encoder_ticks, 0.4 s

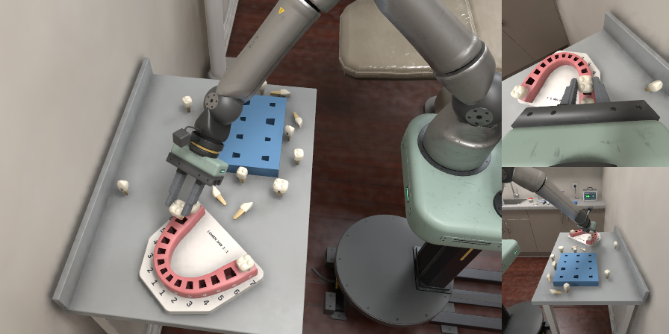R joints 17 45 38 101 -129 -18 -103, 631 255 107, 33 68 -66, 89 -45 -1, 30. Torso joints 540. Base. Camera 428 694 904, 7 -57 -82, -99 -13 0
2237,2560,2486,3201,578,1846,878,30,540,0,0,2048

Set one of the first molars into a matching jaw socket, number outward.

2239,2567,2488,3201,579,1851,872,26,540,0,0,2048
